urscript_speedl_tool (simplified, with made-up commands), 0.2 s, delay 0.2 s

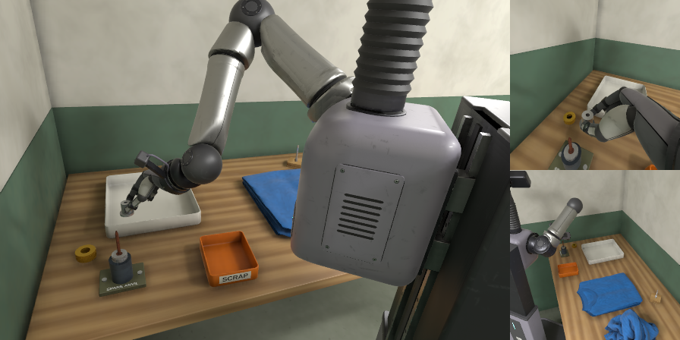R -229 356 559, -63 74 -23, -34 0 94, 6, tips 13 27 104, 13 52 105, 5 38 53, -8 36 48. Base. Camera 526, 3 43 90, 100 -7 0

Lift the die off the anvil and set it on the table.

speedl(in_tool([-0.205, 0.076, 0.110, 0.04, 0.01, -0.03]), a=5)
rq_move(255)
set_thumb([0.000, 0.000, 0.000])
set_index([0.000, 0.000, 0.000])
set_middle([0.000, 0.000, 0.000])
set_ring([0.000, 0.000, 0.000])
set_base([0.000, 0.000, 0.00])
